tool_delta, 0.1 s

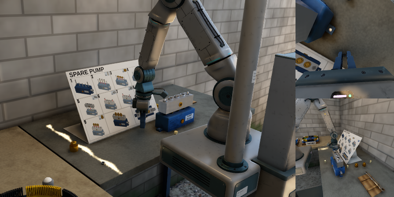R -1 545 1223, 0 100 1, -7 1 -100, 12. Base. Camera 587, 1 33 94, 100 -4 0

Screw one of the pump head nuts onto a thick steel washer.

R508494459499500473495 B500500500
